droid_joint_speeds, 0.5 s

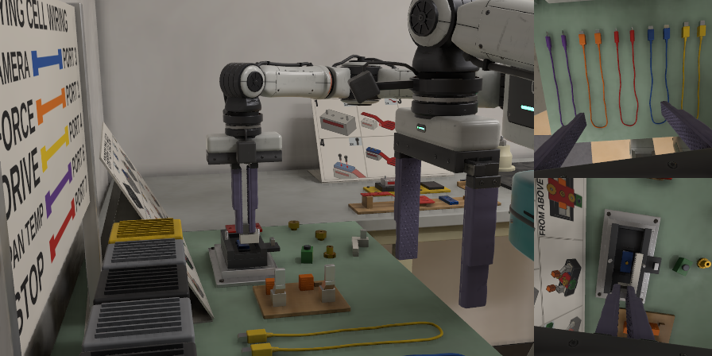R joints 89 36 -86 75 89 -94 124, 558 -234 95, 0 0 -100, -100 -9 0, 11. L joints 103 58 -84 120 -75 101 -107, 373 240 181, 0 0 -100, 17 -99 0, 128. Torso joints 330. Base. Camera 596 852 420, -7 -97 -21, -100 8 -2

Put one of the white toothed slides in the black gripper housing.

[-0.03, 0.00, -0.01, -0.01, -0.02, 0.03, -0.01, 1.00, 0.00, 0.00, 0.00, 0.00, 0.00, 0.00, 0.00, 0.00, 0.000, 0.000, 0.000, 0.000]
